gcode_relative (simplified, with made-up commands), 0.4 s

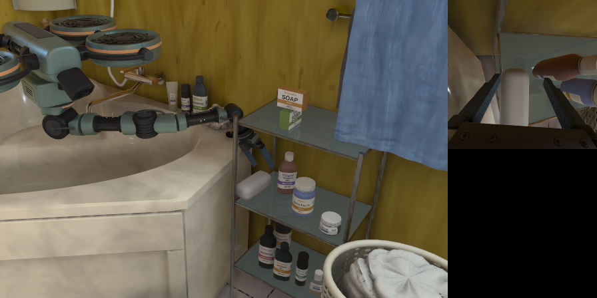R 481 571 98, 25 40 -88, 95 7 30, 80. Camera 1425 -414 884, -67 57 -47, 64 77 1

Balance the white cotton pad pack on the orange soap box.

G91 G1 X0.4 Y-6.2 Z-17.4 A1.2 B3.2 C0.2 S80.0
